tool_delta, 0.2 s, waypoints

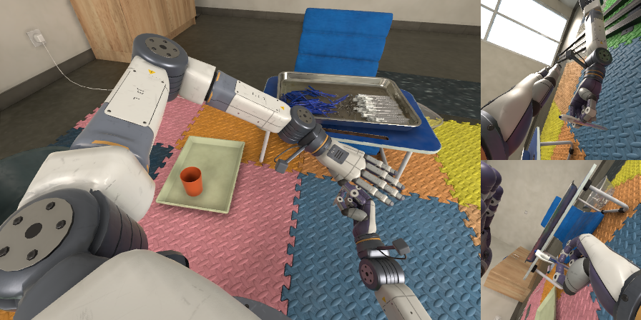R 285 522 386, -65 -14 74, 75 -2 66, 0, tips 19 36 106, 20 54 108, 6 45 62, -10 43 56, -22 42 51. L 289 460 353, 55 83 5, -57 33 75, 30, tips 55 -104 74, 27 -144 97, 4 -154 102, -18 -145 97, -40 -123 85. Base. Head 42 46. Camera 734, 0 72 70, 100 0 0

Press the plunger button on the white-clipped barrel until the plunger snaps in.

R500500500t501511494i501488492m500499501r500500500l500500500 L499498515506524486501t500500500i500500500r500501500l500501500 B500500500
